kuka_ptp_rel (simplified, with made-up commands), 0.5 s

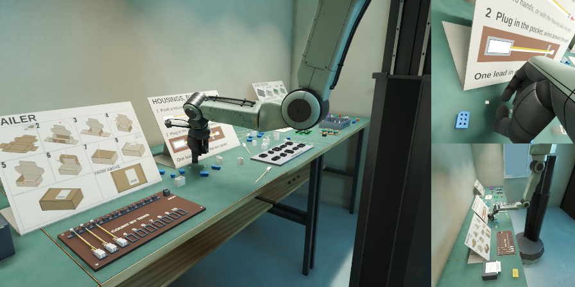R joints 38 7 87 -31 -74 60, 429 -387 807, 0 0 -100, -7 -100 0, 1, tips 23 42 129, 24 71 130, 8 52 89, -13 49 80. Torso joints 737. Base. Camera 427 632 1157, -7 -96 -26, -100 8 -2

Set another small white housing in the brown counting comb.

PTP_REL {A1 -1.07, A2 3.36, A3 -8.75, A4 -1.12, A5 4.25, A6 3.52}
